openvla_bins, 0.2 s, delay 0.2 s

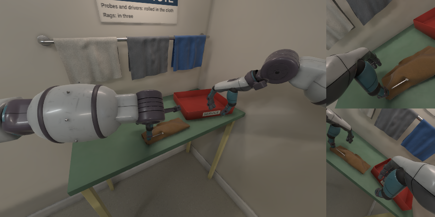R 251 1 557, -5 80 60, -62 -50 61, 36, tips 21 30 153, 30 86 154, 6 86 155. L -88 92 565, -7 76 65, 47 60 -65, 86, tips 21 -4 153, 30 -110 154, 6 -111 154. Base. Head -17 33. Camera 438, 0 -84 -54

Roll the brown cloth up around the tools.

128 128 128 128 128 128 77 128 128 128 128 128 128 128 128 128 131 127 130 128 128 128 184 128 128 128 128 128 128 128 128 128 128 128 128 128 128
